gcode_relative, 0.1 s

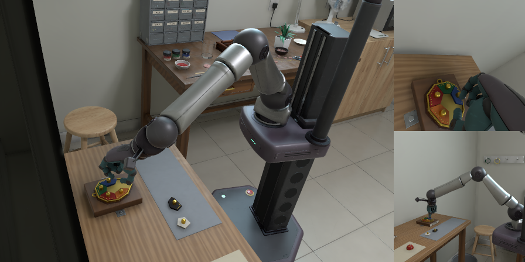R 654 239 47, 2 -2 -100, 79 -61 3, 9, tips 18 30 107, 18 64 108, 6 43 73, -10 39 62, -22 40 57. Camera 699 938 721, -29 -77 -57, -96 27 11

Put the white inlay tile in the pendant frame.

G91 G1 X-17.2 Y14.8 Z-0.2 A0.2 B0.0 C-1.5 S8.8
